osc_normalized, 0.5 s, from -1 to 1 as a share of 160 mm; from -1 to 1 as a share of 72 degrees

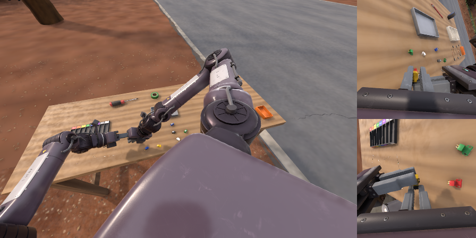R 466 -202 856, 57 35 -74, -43 -64 -63, 10. L 495 -219 870, -31 -78 -55, -70 -20 68, 14. Camera 93 -68 1446, 30 -53 -79, -87 -50 0

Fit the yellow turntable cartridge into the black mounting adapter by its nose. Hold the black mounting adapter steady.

[0.000, 0.000, 0.000, 0.000, 0.000, 0.000, 1.00, -0.015, 0.019, -0.013, 0.003, 0.002, -0.001, 0.47]
